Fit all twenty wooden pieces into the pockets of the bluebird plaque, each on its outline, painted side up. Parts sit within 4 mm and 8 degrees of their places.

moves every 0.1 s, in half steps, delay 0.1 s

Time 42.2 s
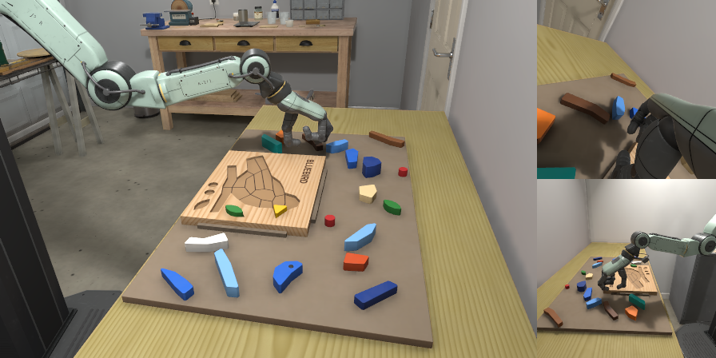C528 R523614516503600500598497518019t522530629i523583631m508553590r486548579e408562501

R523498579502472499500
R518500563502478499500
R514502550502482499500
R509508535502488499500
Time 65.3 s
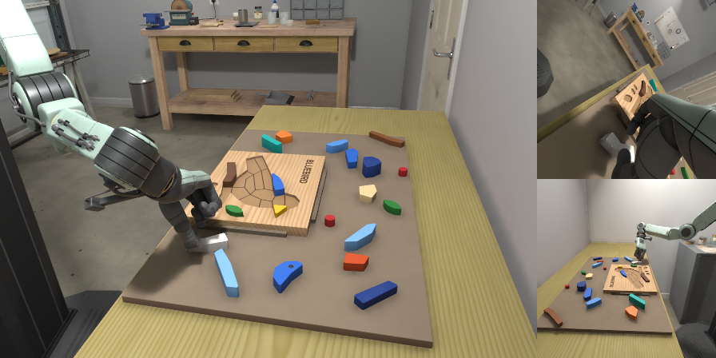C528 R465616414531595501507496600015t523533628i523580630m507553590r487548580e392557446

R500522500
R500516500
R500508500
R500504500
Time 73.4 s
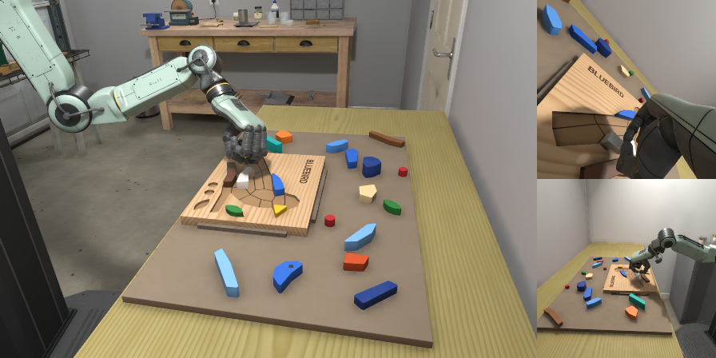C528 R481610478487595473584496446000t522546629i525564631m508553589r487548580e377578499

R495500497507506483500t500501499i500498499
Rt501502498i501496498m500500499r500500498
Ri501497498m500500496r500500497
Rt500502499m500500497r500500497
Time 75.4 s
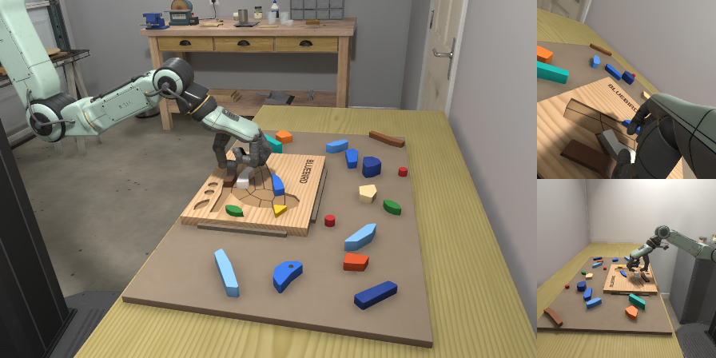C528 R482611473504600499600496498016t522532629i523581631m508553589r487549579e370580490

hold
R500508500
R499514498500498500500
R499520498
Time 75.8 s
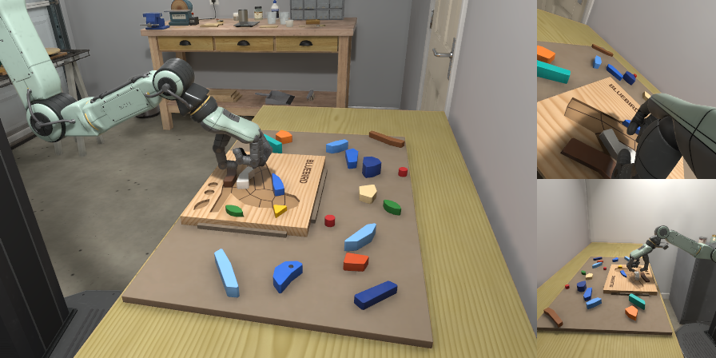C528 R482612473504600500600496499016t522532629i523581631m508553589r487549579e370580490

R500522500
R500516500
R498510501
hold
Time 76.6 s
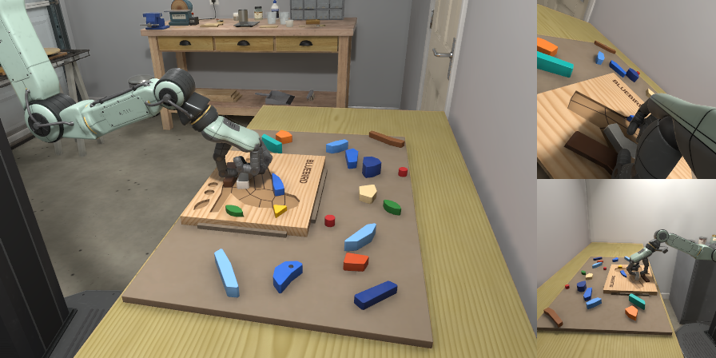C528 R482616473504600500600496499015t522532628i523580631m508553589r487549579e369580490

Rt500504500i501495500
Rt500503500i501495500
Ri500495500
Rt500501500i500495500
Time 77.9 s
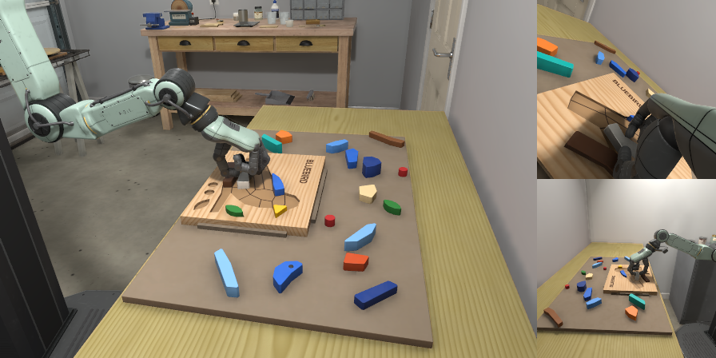C528 R482616473504600500600496499007t523536629i524573631m508553582r487549573e369580490

R500496500m500500496r500501497
R500490500
R502482499m500501497r500501497
R500478500
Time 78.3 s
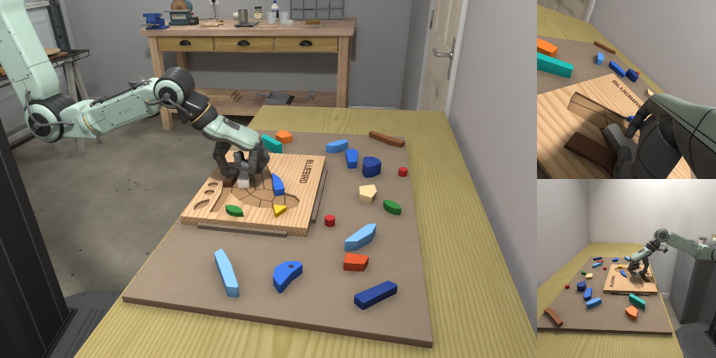C528 R482614473504600500600496499007t523536629i524573631m508553577r487550570e369580490

R500478500
R501480502500502500500m500500499r500501499
R499488503500506500500
R495496504500508500500
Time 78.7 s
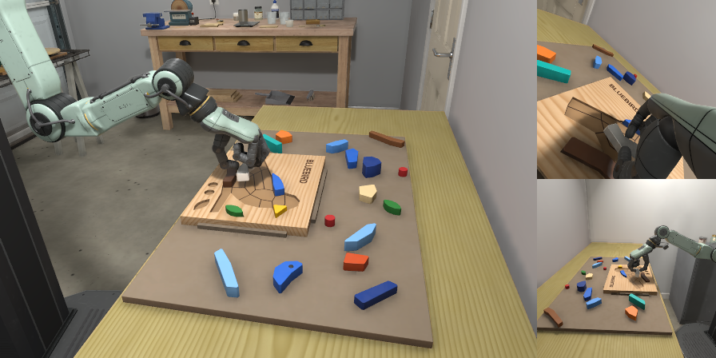C528 R482610473504600500600496498008t523536629i524573631m508554576r486551568e370580490

R494498506501510502500
R494500506501512502500
R494502506501510502500
R496504506500508500500
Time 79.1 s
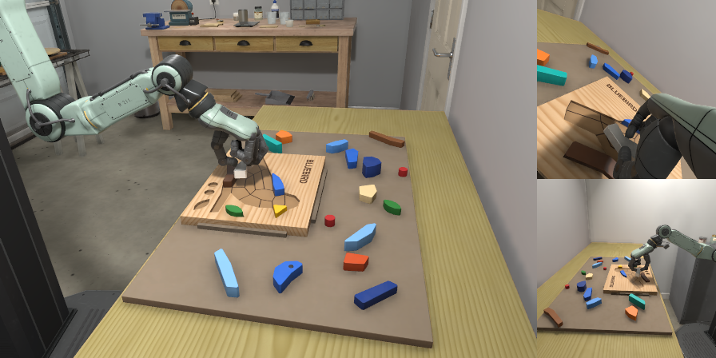C528 R480610474503600500599497490008t523536629i524573631m508554576r486551568e368580491

hold
R499502503500502500500
R500502500
R500502500
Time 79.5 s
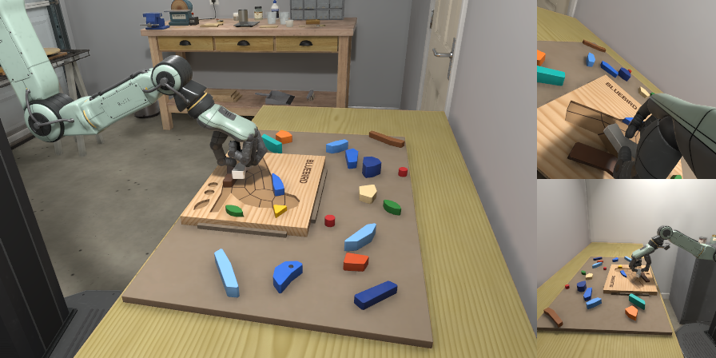C528 R480610475503600500599497487008t523536629i524573631m508554576r486551568e368580492

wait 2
R500500500
R500504500501502502500
R502506499
R502508499
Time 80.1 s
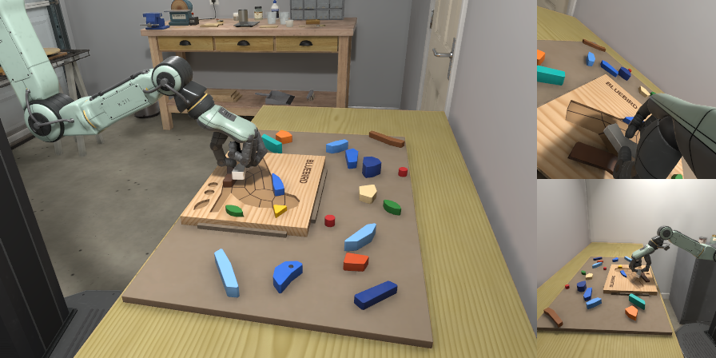C528 R480611475502600500599498486008t523536629i524573631m508554576r486551568e368580492

R500510500
R498510501
R498508501
R500508500
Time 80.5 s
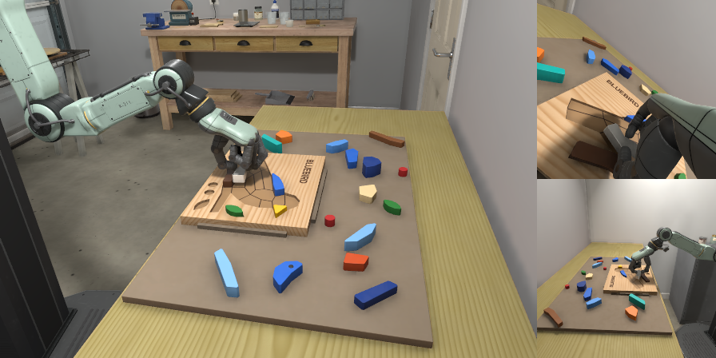C528 R480613475502600500599498486008t523536629i524573631m508554576r486551568e367580492

R500508500
R500508500
R500508500
R498504501
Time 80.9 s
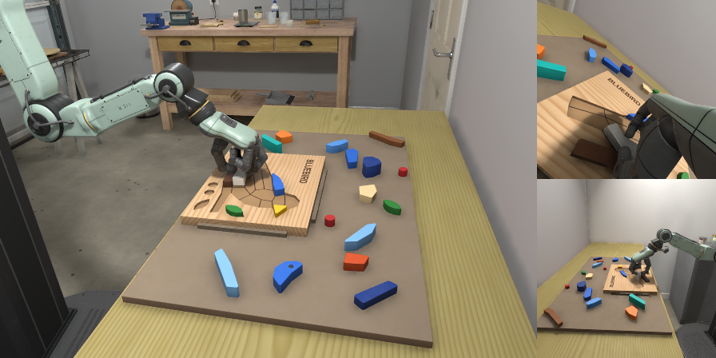C528 R480615475502600500599498486008t523536629i524573631m508554576r486551568e367581492

R496502501
R498500501
hold
hold
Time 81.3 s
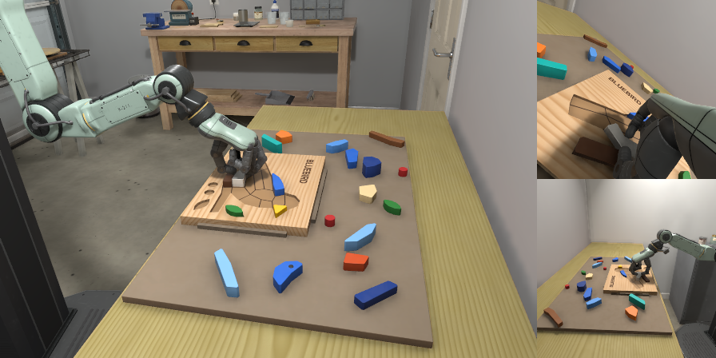C528 R479615475502600500599498486008t523536629i524573631m508554576r486551568e366581492

R500502500t500503499i501497499
Rt500499500i500499500
Ri500501500
Rt500499500
Rt500499500i500502500
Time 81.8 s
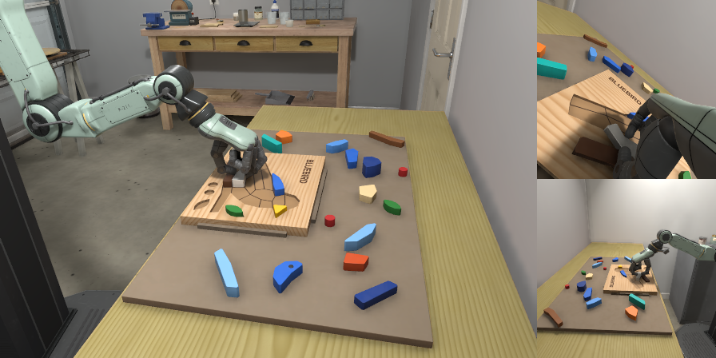C528 R479616475502600500599498486009t522535629i524574631m508554576r486551568e366581492

Rt500496500i499506500m500499506r500498505
Ri499506500m500498509r500497508
R500498500t500498500m500498509r500497508
R500492500m499500507r500499507
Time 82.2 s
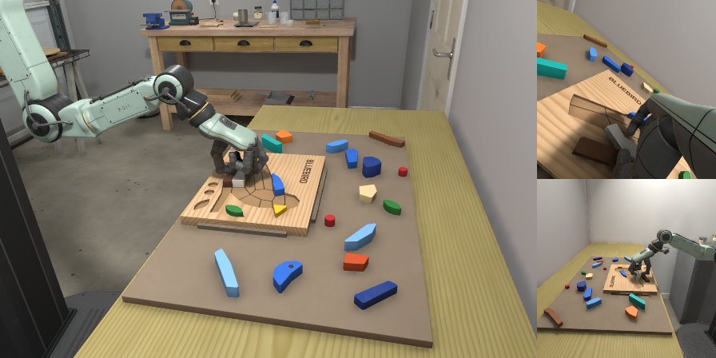C528 R479615475502600500599498486015t522532629i523580631m508552584r487548575e366581492

R500486500m499501505
R501480502
R507482510r500500501
R513492521m500500501r500500501
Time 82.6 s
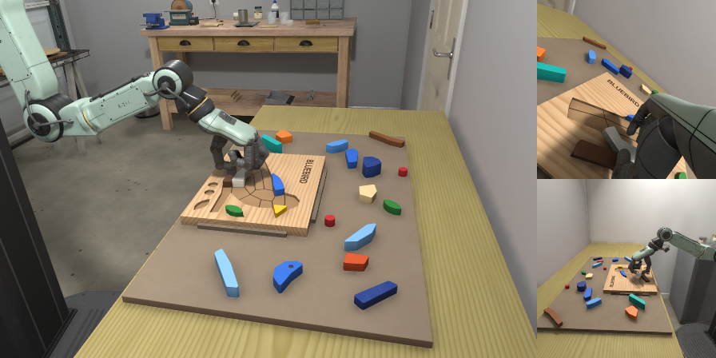C528 R480612476502600500599498486015t522532629i523580631m507552589r487548579e368580492

R522500537500502500500
R532500553500504500500
R536500560
R536500560500502500500
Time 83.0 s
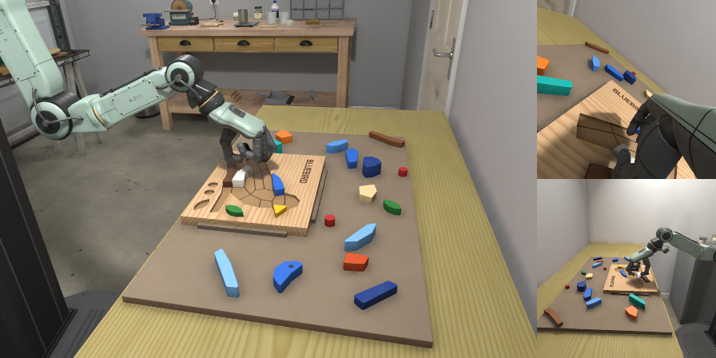C528 R486612486502600500599498484015t522532629i523580631m508552589r487548580e373579494

R532500553502502499500
R527498544501502497500
R519500532
R511498522500502500500
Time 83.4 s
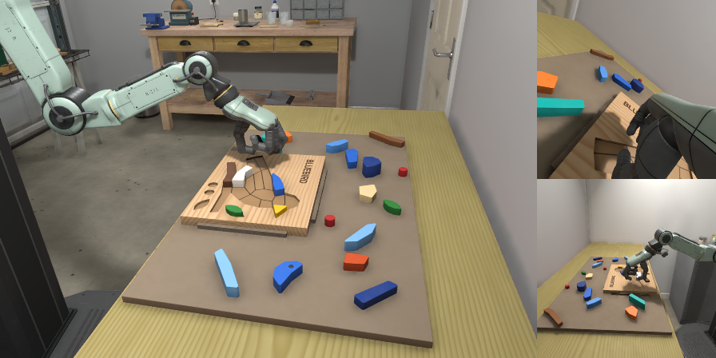C528 R492612496502600500598498483015t522532629i523580631m508552589r487548580e377578496

R506498513
R504500505
hold
R500500500
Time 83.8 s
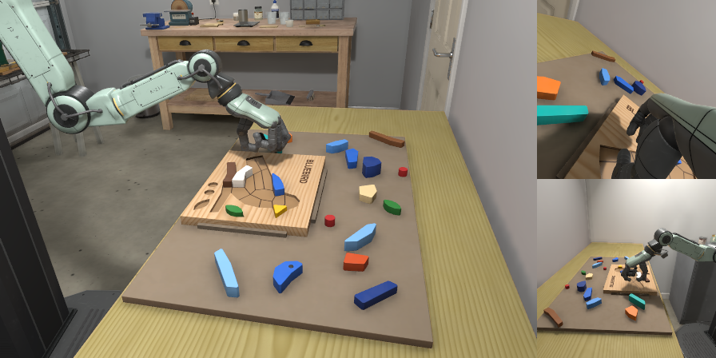C528 R493612498502600500598498482015t522532629i523580631m508552589r487548580e379578497

hold
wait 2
B501500498
B503500492
B505500483
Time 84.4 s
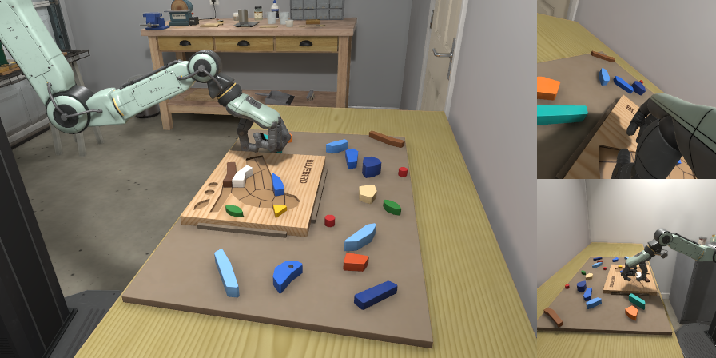C528 R494612497502600500598498481015t522532629i523580631m508552589r487548580e379578496

B508500475
R501500497 B511500467
B513500460
R501500497 B515499454
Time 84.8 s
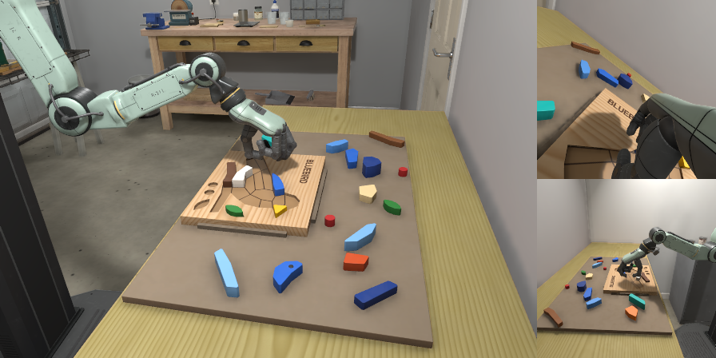C528 R497612480502600500596498472015t522532629i523580631m508552589r487548580e383578491

B517499449
B519499445
B520499441
B521499437
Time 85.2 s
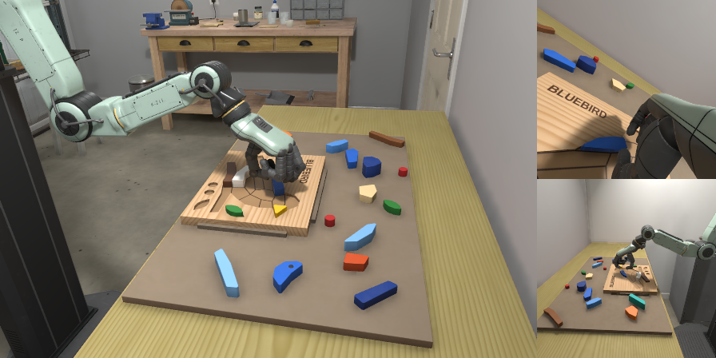C528 R500612450502600499590498456015t522532629i523580631m508552589r487548580e390578480

R499500498 B522499435
B522499434
B522499435
B521499436
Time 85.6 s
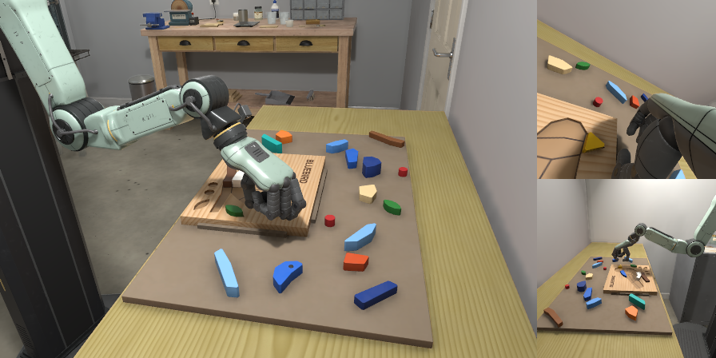C528 R497612414502600499579498439015t522532629i523580631m508552589r487548580e395578466

B520499439
B519499442
B518499446
B517499451
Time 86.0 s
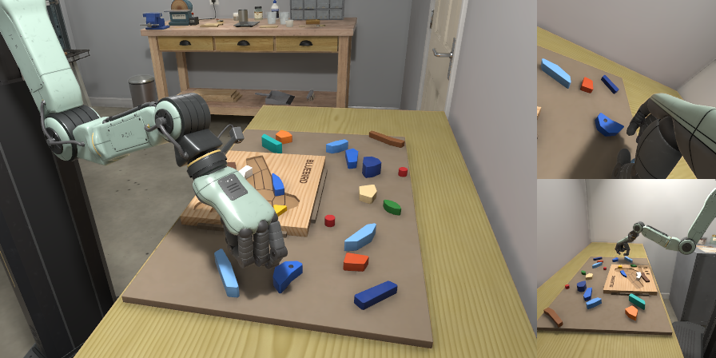C528 R487612384502600499566498425015t522532629i523580631m508552589r487548580e396578454

B515499458
R501500502 B512499465
B509499472
B507499479
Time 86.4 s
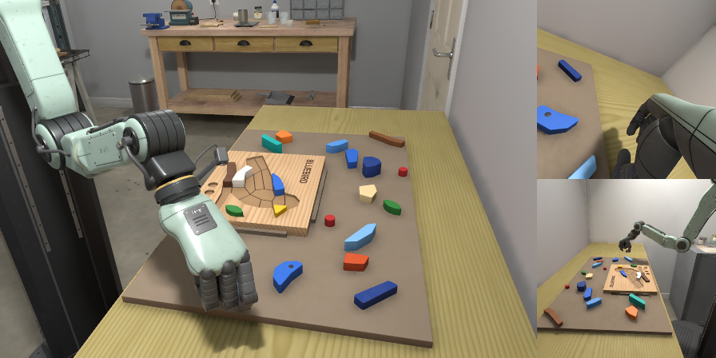C528 R479612365501600499557498418015t522532629i523580631m508552589r487548580e396578445

B505500487
R503500503
hold
hold
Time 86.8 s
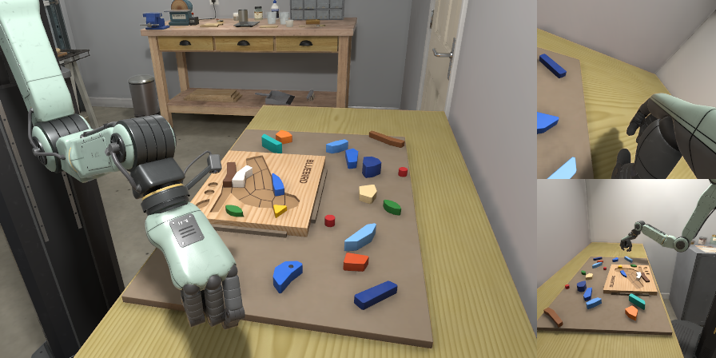C528 R477612362501600499556498417015t522532629i523580631m508552589r487548580e396578444

R498498501
hold
hold
hold
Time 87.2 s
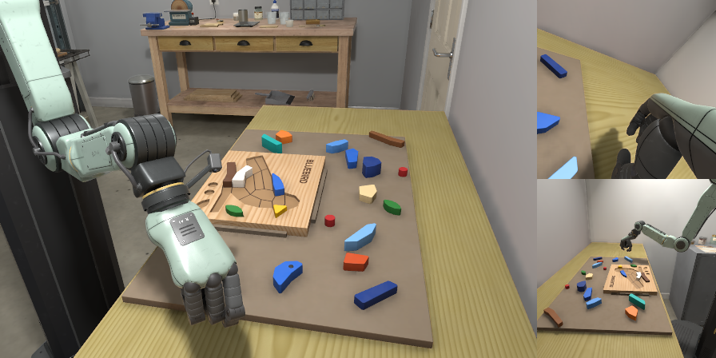C528 R477612362501600498556498417015t522532629i523580631m508552589r487548580e396578444

hold
R512500505t500499500i500502500
R528502508
R547504510500502500500
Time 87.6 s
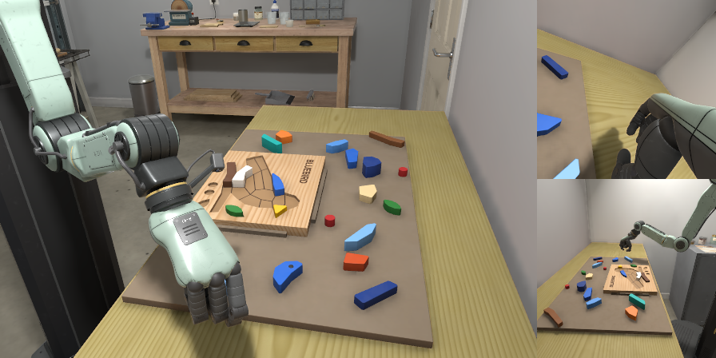C528 R480612363501600498556498417016t522531629i523582631m508552589r487548580e398577443

R566504515
R582506520498504501500
R593508522497504499500
R598506525499504498500
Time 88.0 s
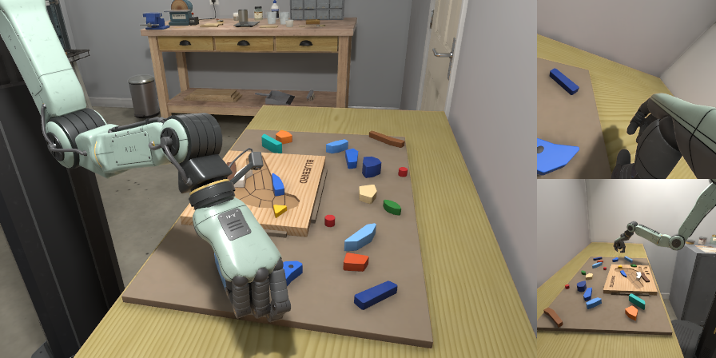C528 R497614367501600498553497415017t522531629i523582631m508552589r487548580e408573441

R598506525499504498500
R598506525
R596506524497504499500
R591506523
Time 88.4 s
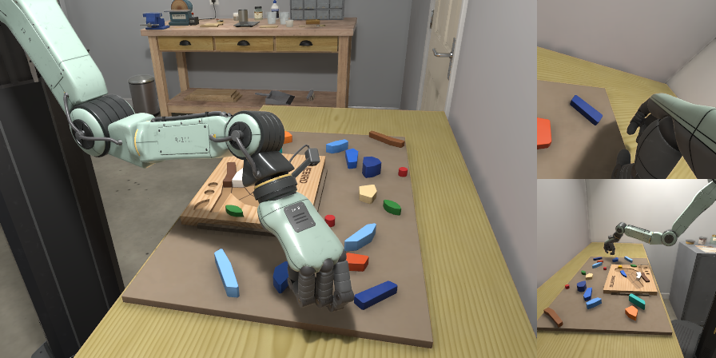C528 R519615372501600497551497414017t522531629i523582631m508552589r487548580e424565439

R583506522499502498500
R569504518499502498500
R552502513499502498500
R536500507
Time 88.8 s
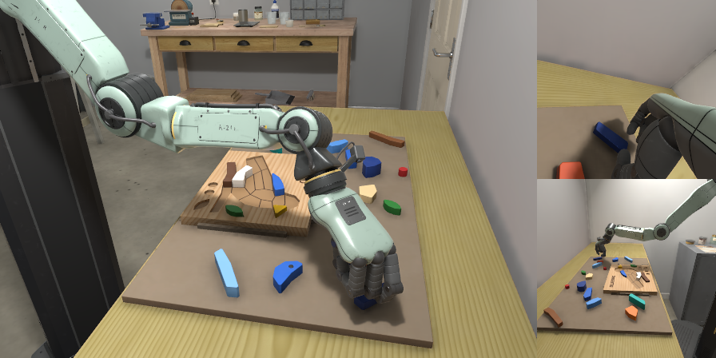C528 R535616377501600497549496413017t522531629i523582631m508552589r487548580e437556438

R523502505
R511504503
R506502500500502500500
hold
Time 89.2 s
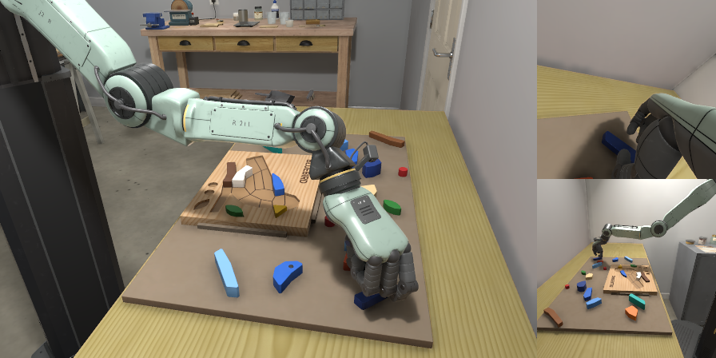C528 R539617377502600497548496413017t522531629i523582631m508552589r487548580e440553437

hold
R498502501
hold
hold
R500508500500498500500
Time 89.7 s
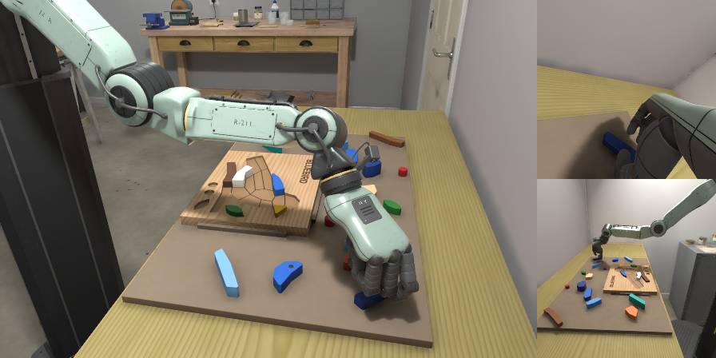C528 R539617378502600497548496412017t522531629i523582631m508552589r487548580e440553437

R500516500
R498520501
R500520500
R500518500
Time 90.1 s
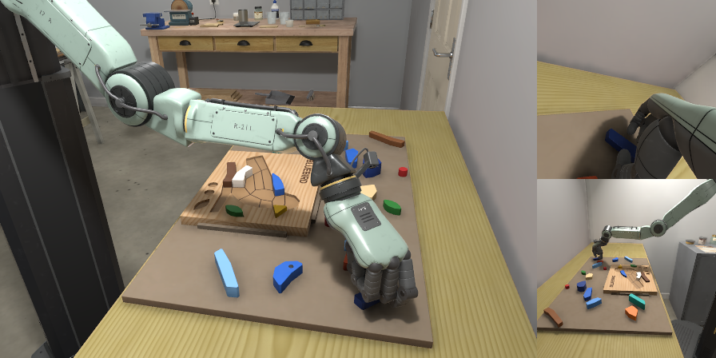C528 R538621378501600497549496413017t522531629i523582631m508552589r487548580e441552437

R500510500
R500504500499500498500
hold
hold
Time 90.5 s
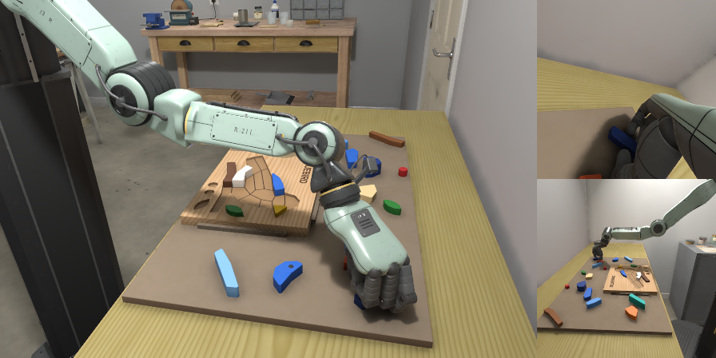C528 R539623378502600496549496413017t522531629i523582631m508552589r487548580e441552437

hold
Rt500502500i500498500
Rt500505500i501494500
hold
Ri501494500
Ri500494500
